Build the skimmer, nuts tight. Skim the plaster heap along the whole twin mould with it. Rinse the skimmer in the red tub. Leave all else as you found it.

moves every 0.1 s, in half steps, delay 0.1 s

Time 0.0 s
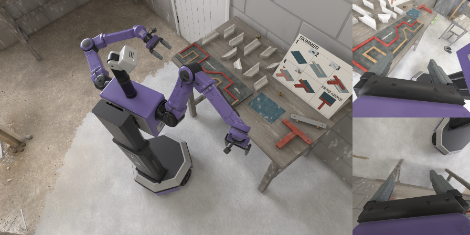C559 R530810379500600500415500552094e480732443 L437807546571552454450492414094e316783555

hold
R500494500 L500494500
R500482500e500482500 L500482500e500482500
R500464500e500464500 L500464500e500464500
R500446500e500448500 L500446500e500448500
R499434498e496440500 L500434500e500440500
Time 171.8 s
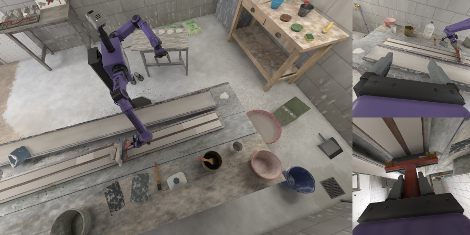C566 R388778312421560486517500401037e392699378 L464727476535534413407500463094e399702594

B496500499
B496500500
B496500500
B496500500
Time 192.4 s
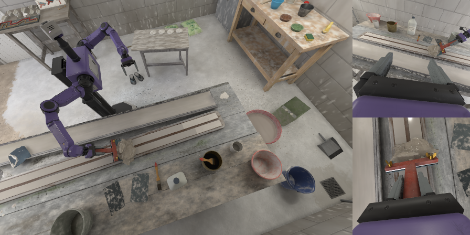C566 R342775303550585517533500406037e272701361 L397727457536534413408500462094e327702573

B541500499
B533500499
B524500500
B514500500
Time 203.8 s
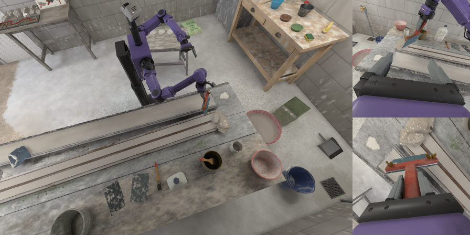C566 R542740401522597494468502405037e455721391 L521727489532534412406500466094e460702609

hold
hold
hold
R499498501 B504500500
B509500501
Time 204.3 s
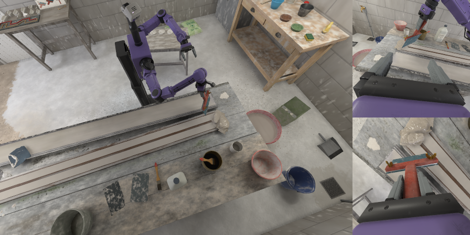C566 R542740402522597495467502405037e455721391 L521727489532534412406500466094e460702609

B516500501
B523500502
B529500502
B535500503
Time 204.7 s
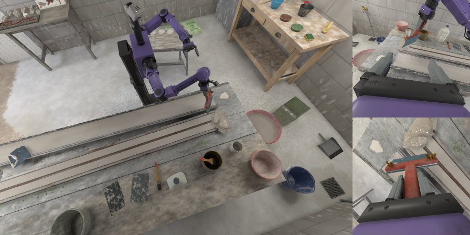C566 R550740404522597495468502405037e461721393 L529727491533534412406500465094e465702611

B541500504
B547500504
B551500504
B556500505
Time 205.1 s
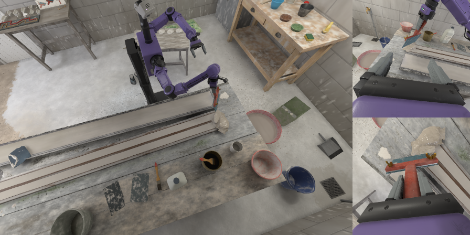C566 R568740410522597495469502405037e478721398 L546727497534534412407500464094e481702616

B560500506
B564500506
B568501506
B570501506
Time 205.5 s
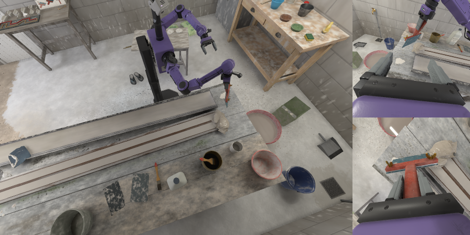C566 R595740420522597495470502405037e504721406 L572727507535534413407500463094e504702624

B572500505
B573500504
B574501507
B574501507
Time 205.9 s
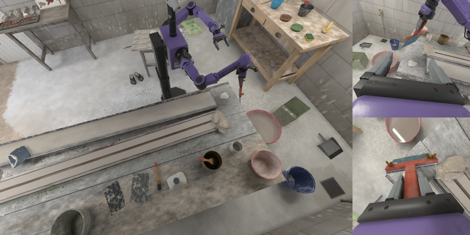C566 R627740432522597496472502404037e536721416 L602727518536534413408500461094e531702634

B574501505
B573500505
B572500505
B569500506
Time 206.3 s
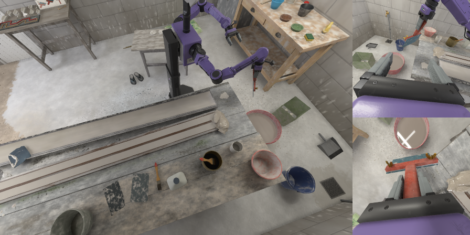C566 R659740445522597496474502404037e568721428 L633727531538534414408500460094e559702645

B566501507
B563501506
B559500504
B555500502
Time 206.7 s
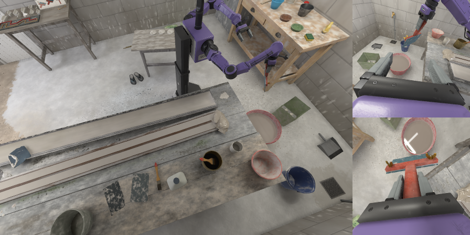C566 R687740458522597496476502403037e598721438 L659727543540534415409500458094e584702656

B550500504
B544500504
B538500503
R496494501499500499500 B533500503
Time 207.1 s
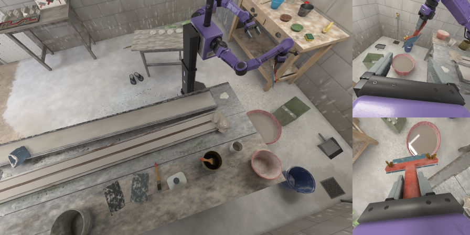C566 R708740466522597497476502403037e619721447 L679727551540534415410500457094e604702664

B527500503
B520500502
B514500501
B507500501
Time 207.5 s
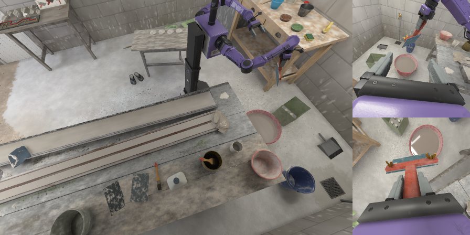C566 R719740471522597496477501403037e631721451 L689727556541534415410500457094e614702669

B504500499
B507500496
R497496500 B514500491
B522500486
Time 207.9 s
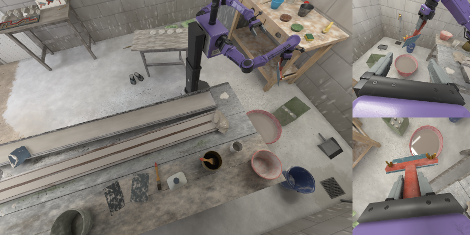C566 R719740471523597496476502403037e634721452 L690727556541534415410501457094e618702670

B530500481
R504500501 B537499477
R500498500 B544499473
L499500499 B550499471
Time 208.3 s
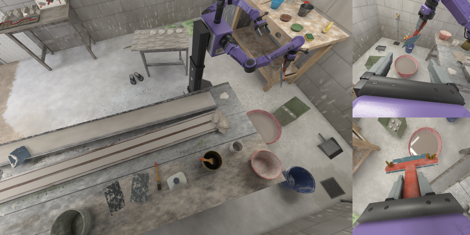C566 R727740466522597495471501404037e639721453 L703727553535534413407500463094e634702671

B555499468
B559498464
B563498461
R500498497 B567497460
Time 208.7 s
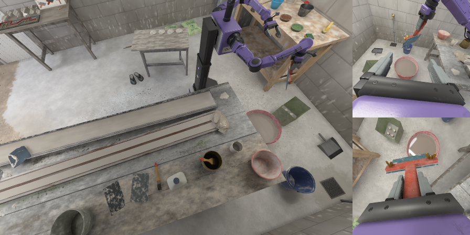C566 R738740458521597493461501408037e649721453 L723727547527534410404500472094e665702671

B570497458
B572497458
B573497458
B574497457
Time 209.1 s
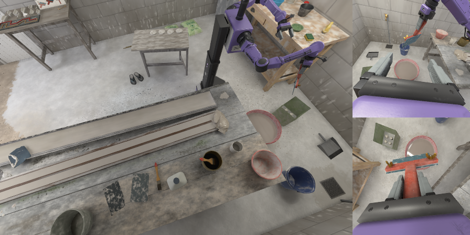C566 R752740446520597490450502413037e662721452 L748727535515534407401500484094e705702666

B573497457
B571497458
B569497459
L497498500 B567498462
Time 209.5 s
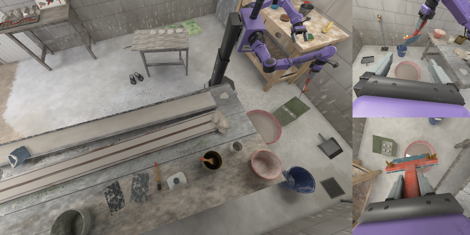C566 R764740432519597487439501421037e676721450 L772727521503534406400500497094e747702656

B563498464
B558498465
B553498468
B548499472
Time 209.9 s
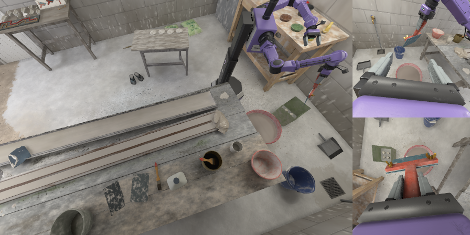C566 R774740419517597485431501428037e688721446 L791727507492534406400500508094e781702643

B542499476
R499496504 B535499479
B528499483
R499496504 L496498504 B521499488
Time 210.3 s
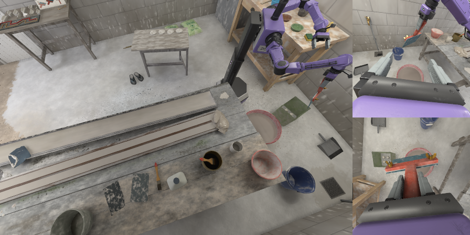C566 R779740410516597484426501433037e696721443 L802727496486534407401500515094e804702632

R497494503 B513500493
B506500498
hold
hold
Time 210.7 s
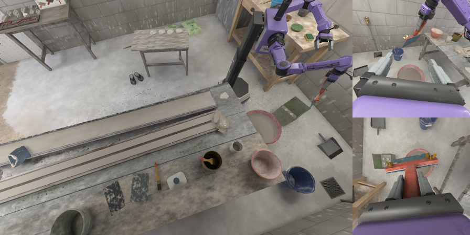C566 R781740407516597484425501434037e699721442 L806727494484534407401500517094e811702629

L499498501
hold
hold
hold
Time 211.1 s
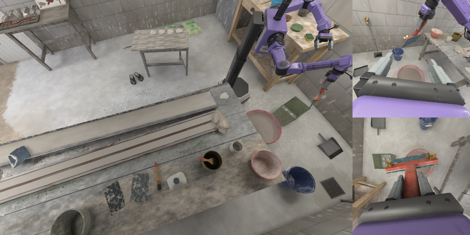C566 R780740407516597484425502434037e699721442 L805727494484534407401500517094e811702629

hold
hold
R499500501 L499504501
R499510501e500512500 L500512500e500512500
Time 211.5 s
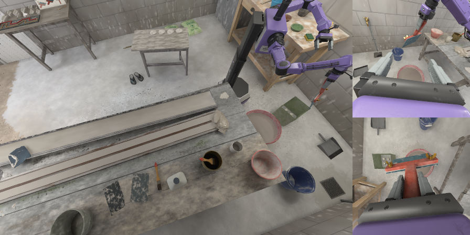C566 R780740408516597484425502434037e699721442 L805727494484534407401500517094e811702629

R499520501e500524500 L499522501e500524500
R500532503e503538500 L500534503e500536500
R501542501e503548500 L500544503e500546500
R501554501e500554500 L501556501e500556500
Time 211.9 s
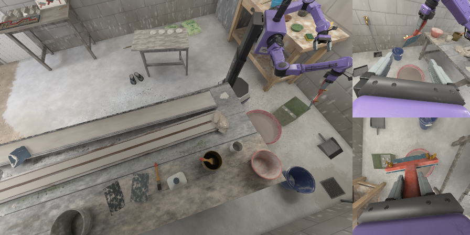C566 R780744408516597484425502434037e699724442 L805731494484534407401500517094e811705628

R500564500e496556501 L500566500e501562499
R499568501e493556502 L500570500e501564499
R499562501e496556501 L499566501e501562499
R499556501e499558501 L499560501e500560500
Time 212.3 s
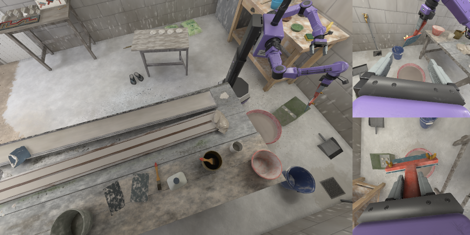C566 R780754407516597484425502434037e698732442 L805741493484534407401500517094e811714628

R500554503e500558500 L500556503e500558500
R500556503e500558500 L500556503e500558500
R499558501e500558500 L500558503e500558500
R499554501e500560500 L499558501e500558500
